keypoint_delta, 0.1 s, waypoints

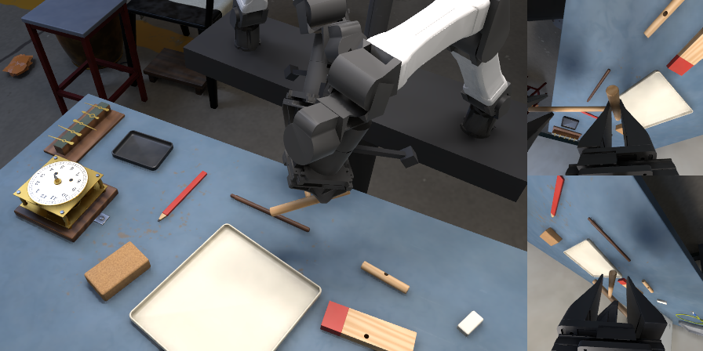R 66 652 664, -20 76 -62, 93 35 13, 40. L 104 642 524, -31 95 6, 15 11 -98, 15. Camera 789, 0 75 66, 100 0 0

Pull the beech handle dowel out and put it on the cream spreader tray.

R500500500537514505463486495 L501501501499499508502501490
